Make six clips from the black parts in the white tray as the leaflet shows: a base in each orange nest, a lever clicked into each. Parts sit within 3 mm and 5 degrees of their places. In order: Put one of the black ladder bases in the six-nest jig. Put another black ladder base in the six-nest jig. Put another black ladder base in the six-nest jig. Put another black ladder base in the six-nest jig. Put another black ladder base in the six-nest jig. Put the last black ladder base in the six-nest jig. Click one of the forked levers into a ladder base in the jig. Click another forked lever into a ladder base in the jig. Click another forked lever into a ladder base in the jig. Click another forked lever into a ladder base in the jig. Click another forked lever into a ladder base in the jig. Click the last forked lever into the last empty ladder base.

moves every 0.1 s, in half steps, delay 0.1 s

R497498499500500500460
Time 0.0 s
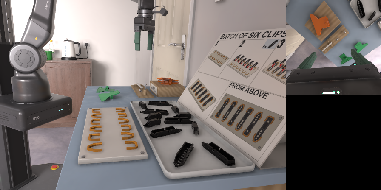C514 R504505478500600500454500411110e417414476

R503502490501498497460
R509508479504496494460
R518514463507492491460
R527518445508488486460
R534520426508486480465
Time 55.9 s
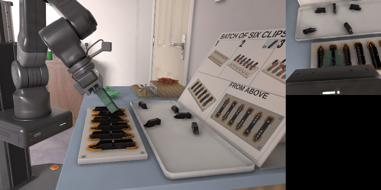C514 R483545389557581509517499401010e411434441

R501502502
hold
R501500502
hold
hold
R501502502500500500513
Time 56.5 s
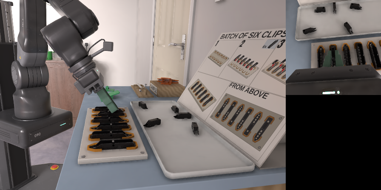C514 R483545389556582509517500401010e411434441

hold
hold
hold
hold
R498500501
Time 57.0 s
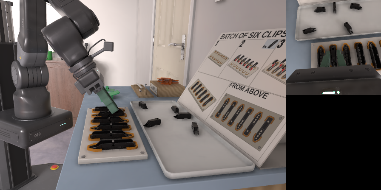C514 R483545389556582509517500402023e411434441

R498496501
R501486502499502498500
R502476506500506500500
R509476514500518504500
R516482522500532506500
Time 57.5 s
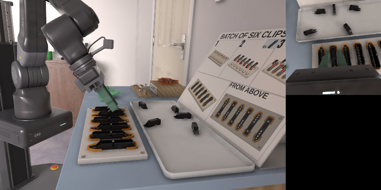C514 R484543390556582508515500401023e410433443

R524488530501542508500
R525492533500550511500
R528494535500552511500
R530494534503552508500
R530496534503552508500
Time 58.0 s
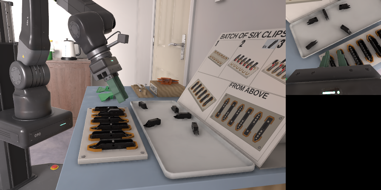C514 R490540397548587487475499403023e409430454

R530500536503554509500
R530500536505556509500
R531502538507558508500
R533504537508560505500
R530508534508556505500
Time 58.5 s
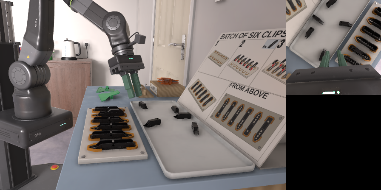C514 R499539407529591471430499428023e416432459

R523510528508546504500
R514510520505530502500
R507510512503516501500
R504506505502508499500
R500502500
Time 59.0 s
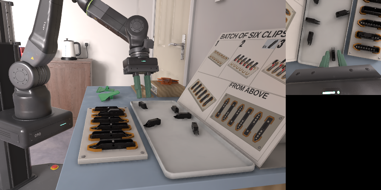C514 R505542414514594468409499458023e426435461

hold
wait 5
R497498499
hold
hold
R498508501
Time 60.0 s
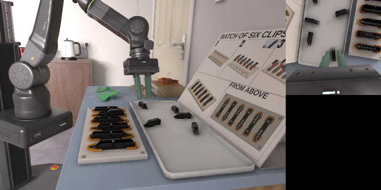C514 R505543414514594468409500459023e426435461

R497514499
R499518498
R499518498
R498514501
R498506501
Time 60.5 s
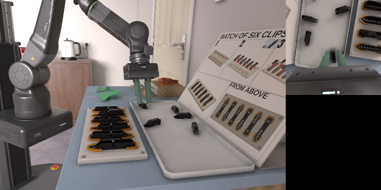C514 R505547413514594468409500459023e429437460

R498502501
hold
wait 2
R498498501500500500477
hold
hold
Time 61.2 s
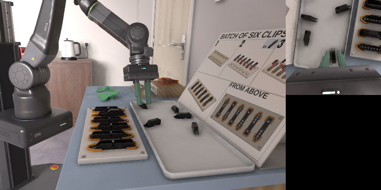C514 R505548413514594468409500459023e429437460

hold
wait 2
R498490501
R498476501
R492466496500492500500
R482462492500480500500
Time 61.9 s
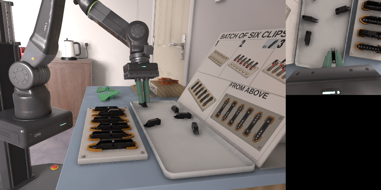C514 R505545413514594468409500459010e428436460

R469466486500464500500
R459476481500448500500
R453484477500440500500
R451488476500436500500
R451494476500434500500
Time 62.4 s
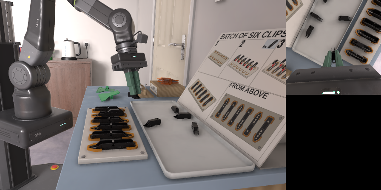C514 R496538409525594476431500428010e415431459

R449498476501434502500
R451500476501434502500
R451504476498434501500
R456508478498440501500
R463510482500450500500
